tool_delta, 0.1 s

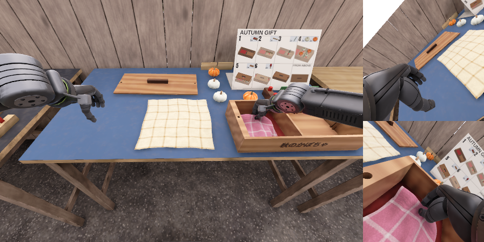R 317 444 451, 0 100 0, -3 0 100, 0, tips 12 38 102, 17 49 105, 3 50 105, -11 45 102, -23 46 92. L -253 300 331, 0 100 9, 1 9 -100, 46, tips 12 -10 104, 18 -68 106, 3 -68 105, -11 -69 102, -23 -70 92. Base. Head 0 46. Camera 482, 0 72 70, 100 0 0

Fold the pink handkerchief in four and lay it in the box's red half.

R500503502500500500500t502510496i500491497m500497499r500500500l500500500 L500500500500500500501t500500500i500500500m500500500r500500500l500500500 B500500500
